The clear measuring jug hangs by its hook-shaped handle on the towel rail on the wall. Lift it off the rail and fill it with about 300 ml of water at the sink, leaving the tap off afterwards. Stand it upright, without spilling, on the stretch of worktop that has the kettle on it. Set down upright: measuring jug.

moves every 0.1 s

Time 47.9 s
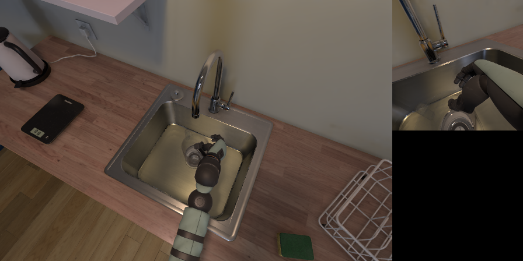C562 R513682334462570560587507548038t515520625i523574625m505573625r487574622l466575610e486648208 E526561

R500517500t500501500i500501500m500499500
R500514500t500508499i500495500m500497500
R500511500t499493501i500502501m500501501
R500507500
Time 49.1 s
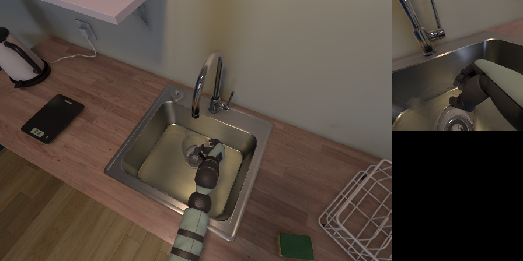C562 R513689333462570560587507548025t515526624i522566626m505566626r487568621l467569610e486648208 E526561

Ri499494500m500494500r500495500l501495500
Rt500504500i499494499m500494499r500495500l501494500
Rt500504500i499494499m500494499r500495500l501494500
Rt500504500i499495500m500495500r500495500l501494500
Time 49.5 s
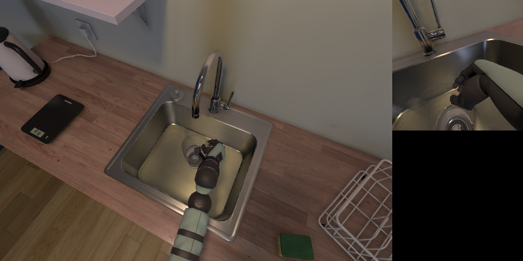C562 R513689333462570560587507548013t515530624i521558625m505558625r488561622l469562610e486648208 E526561

Rt500504500i500496500m500496500r500495500l501494500
Rt500504500i500496500m500495500r500495500l501494500
Rt500504500i500496500m500495500r500495500l501494500
Rt500505500i500499500r500495500
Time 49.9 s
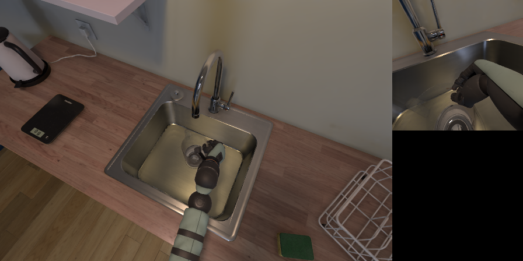C562 R513689333462570560588507548003t515535624i521554626m505553625r489555622l470555610e486648208 E526561

Rt500505500i500501500r500496500
Rt500501500i500500499r500497500l500498499
Rt501510497i499493498m500496498r500495500l501496500
Rt502520492i499487496m500493497l501496500
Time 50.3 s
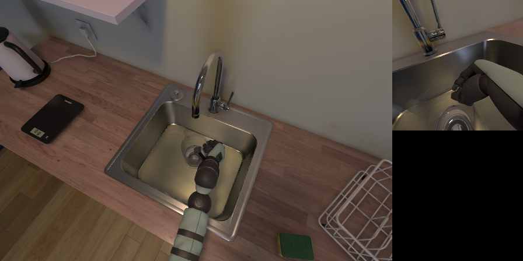C562 R513689333462570560587507548000t515537625i521553625m505552626r489550622l471551609e486648208 E526561

Rt503527487i499485494m500492495
Rr500498500
R500499500t503526488i499485493m500491495r500495498
R500493500m500491496
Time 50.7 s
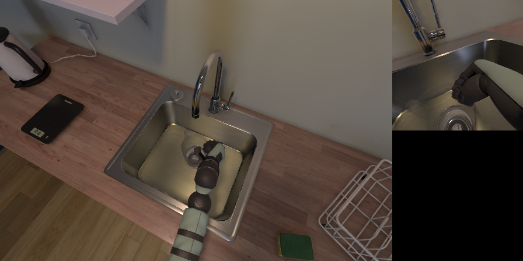C562 R513689333462570560588507548000t515539624i521552625m505551625r489548622l472548609e486648208 E526561

R500486500
R499480499t504526488
R497478497
R491477491499499501500i499487495r501492496
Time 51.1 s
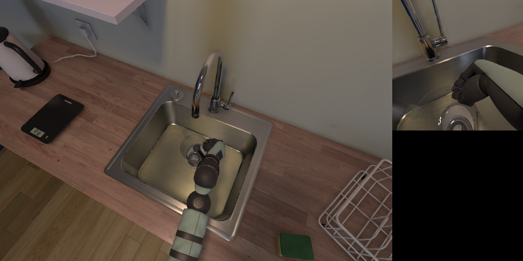C562 R512682333462570560588506548000t514538624i521550625m505551626r489550623l472548609e486649207 E526561

R486476485499498501500
R481475480500497500500
R478472478500497500500
R477471479500496501500
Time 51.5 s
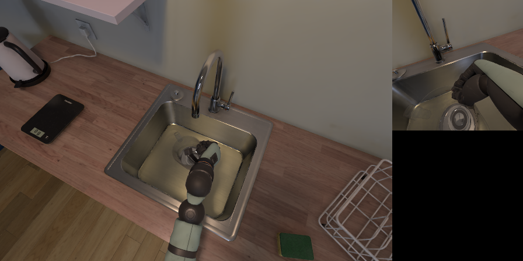C562 R504671324460571558586506551000t514538624i521550625m505551626r489550623l472548609e483650199 E526561

R476470482500496501500
R475468487500495501500
R473467492500495501500
R474466498500495501500
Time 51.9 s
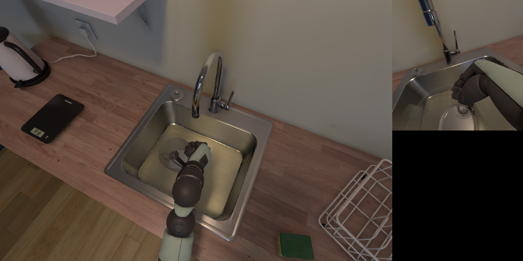C562 R493658317456571556582506557000t514538624i521549625m505551626r489550623l472548609e481651195 E526561

R473466502499494501500
R473466505499493501500t506528487i499488494
R472468507500493501500
R471474507500494501500
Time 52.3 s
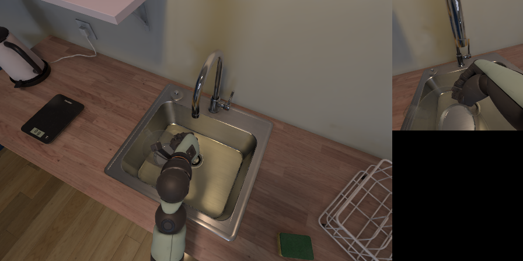C562 R482643319451571551576506564000t514538624i521550625m505551626r489550623l472548609e481650203 E526561

R470480508500494501500e492496520
R471484508500494500500e487495522
R473489508500495501500e484494523
R472494507499495501500e484493522
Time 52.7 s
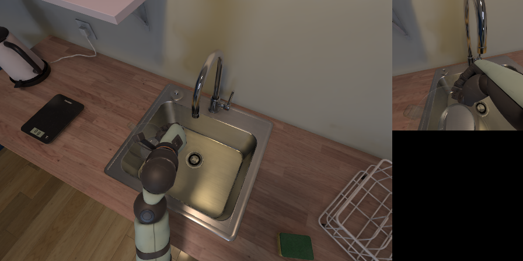C562 R471636322447570548571506570000t514538624i521549625m505551626r489550623l472548609e477648211 E526561

R474495508499495501500e486493520
R473496510499495500500e491496515
R467498513499493500500e496497508
R462499515499493501500e499498506
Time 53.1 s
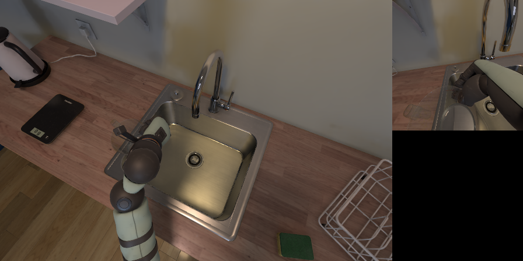C562 R457635326443571542564507576000t514538624i521550625m505551626r489550623l472548609e473646217 E526561

R461499515500493501500e498497509
R458497514500492501500e494495513
R457497513500492501500
R458498514500493501500
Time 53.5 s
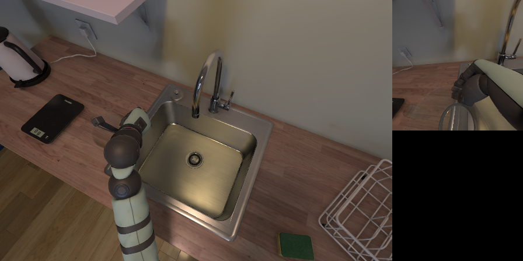C562 R439635332439571535555506583000t514538624i521550625m505551626r489549623l472548609e471644222 E526561

R457498514499493501500
R457498514500493501500
R459498513500494501500
R459499513499494501500t506527488i499488495r501492496
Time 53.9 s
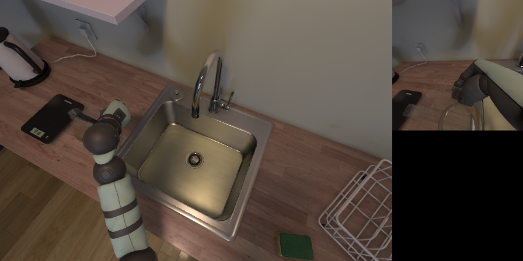C562 R421635338435571529546507588000t514538624i521550625m505551626r489550623l472548609e465640229 E526561

R459498514500494500500
R461498513500494500500
R463499511499495501500
R470502511500496501500
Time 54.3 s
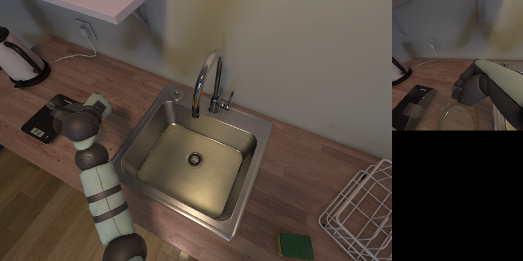C562 R403635343433571523538507592000t515538624i521550625m505551625r489549622l472548609e458634236 E526561

R477507508500497501500
R487512504499498500500
R495516502
R499515501
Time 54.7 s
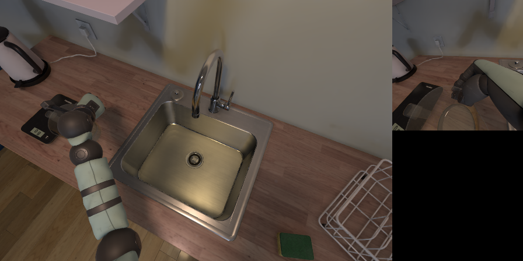C562 R396641346432571520535507593000t515538624i521550625m505551625r489549622l472548609e456632238 E526561

R501512500
R500508500
R500507500
R500508499
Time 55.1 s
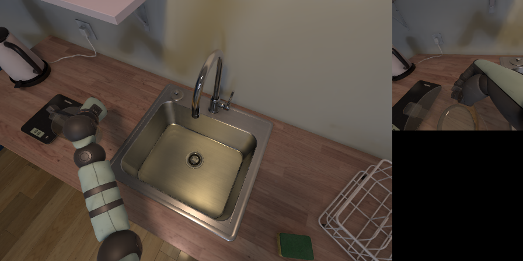C562 R396645346432571521535507593000t515538624i521550625m505550625r489548622l472548609e456633237 E526561

R500508499
R500505499
hold
hold
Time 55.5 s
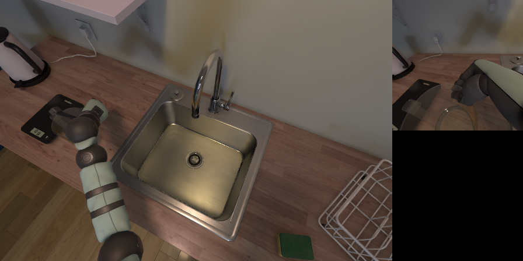C562 R396647346432570520535507593000t515538624i521550625m505550625r489547621l472548609e457634236 E526561

R499502500500500500500t503518493i499491496m500495498r500497498
R499501500t501504499i500498500m500499500r500499500
R500500500t500499500i500501500m500501500r500501500
R500499500r500501500l500501500
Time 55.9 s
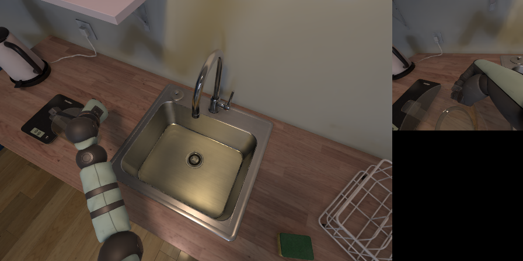C562 R396647346432570520535507593000t516536625i521551626m505550626r489547621l472548609e457634236 E526561

R500498500i500502500m500501500r500501500l500502500
R500496500t500501499i500506501m500502500r500502500
R500491500501500501500t500498499i501509501m500504500r500504500l499504500
R500485500503500501500t500494500i501514499m500510500r499511500l498508500
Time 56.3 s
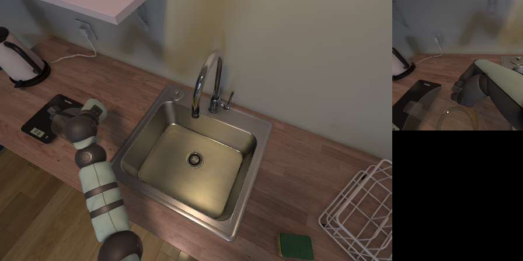C562 R396645346432570521535507593002t515535624i521552626m505552625r489549621l471551609e457634237 E526561

R501480499504500501500t500490500i501511497m500512500r499516501l498512500
R500476498505500502500t500490500i501511498m500513500r499511500l497514500
R502476496506500503500t500490500i501512500m500512500r499510500l497514500
R504477492507500503500t500490500i501513501m500512500r499511500l498510500
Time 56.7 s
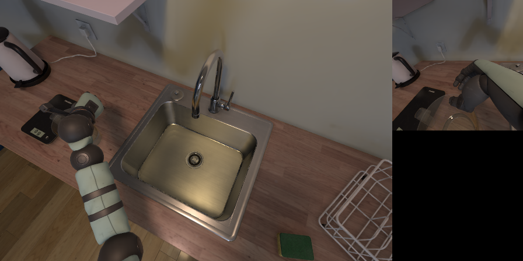C562 R397635345430566526535500594029t515524624i522567625m505567625r488564621l468566609e457634235 E526561

R509479482508500504500t500489500i501512500m500511500r499512500l498512500
R512480472511500505500t500493500i501507500r499511500l498509500
R516482464513500506500t500497500
R517480461514499507500t500501500
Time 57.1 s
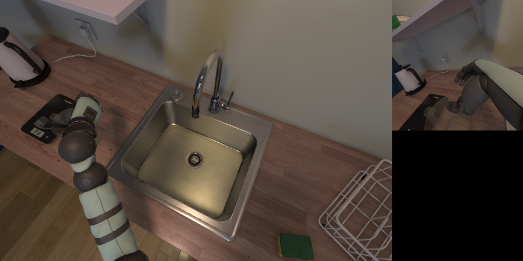C562 R402625334425556536536488593049t515514624i523578625m505578625r486578621l465578609e462642224 E526561

R518480461514499507500
R516481463514500506500
R513484468512500506500
R511487474510500505500
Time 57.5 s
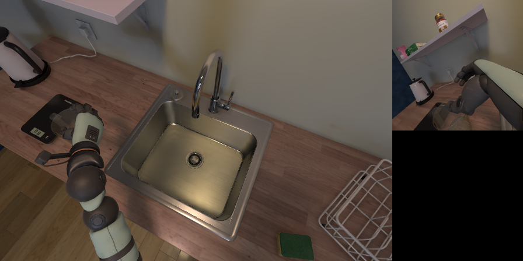C562 R409616318421540546537473589048t515515624i523578625m505578625r486579621l465579609e470649207 E526561

R509490482507500504500
R505493487504500502500
R502496494502500501500
hold
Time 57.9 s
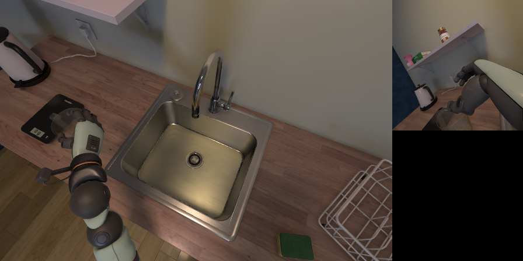C562 R412613312419534548538468586048t515515624i523578625m505578625r486579621l465579609e473650200 E526561

hold
hold
hold
hold
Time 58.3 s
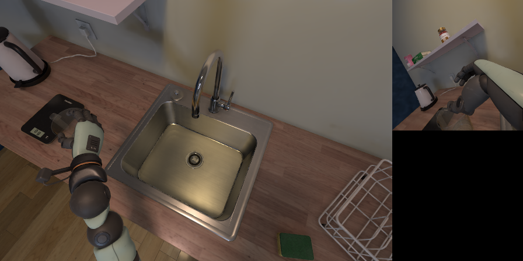C562 R412613312419534548538468587048t515515624i523578625m505578625r486579621l465579609e473650200 E526561

hold
hold
hold
hold
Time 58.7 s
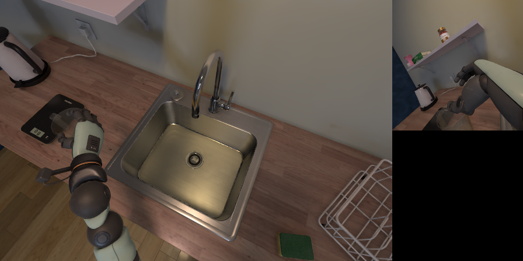C562 R412613312419534548538468587048t515515624i523578625m505578625r486579621l465579609e473650200 E526561

hold
hold
hold
hold
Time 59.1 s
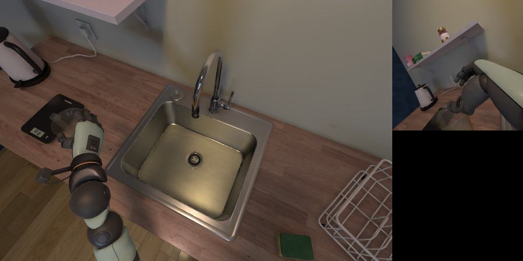C562 R411613312419534548538468587048t515515624i523578625m505578625r486579621l465579609e473650200 E526561

hold
hold
hold
hold
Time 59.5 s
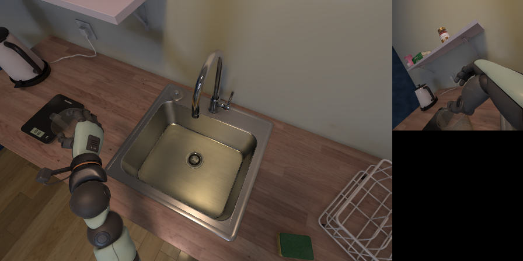C562 R411613312419534548538468587048t515515624i523578625m505578625r486579621l465579609e473650200 E526561

done
